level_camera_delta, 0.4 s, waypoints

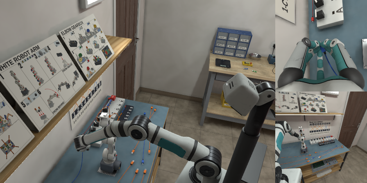R -307 1161 1166, -13 72 68, 12 69 -71, 16, tips 0 -14 144, 11 -4 143, 14 11 145, -13 11 145, -10 -3 143. Base. Camera 1289, 3 53 85, 100 -5 0

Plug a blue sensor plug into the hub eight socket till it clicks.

R502384402502490500485t500501500i499501500m493498497r507498497l501500499 B500500500
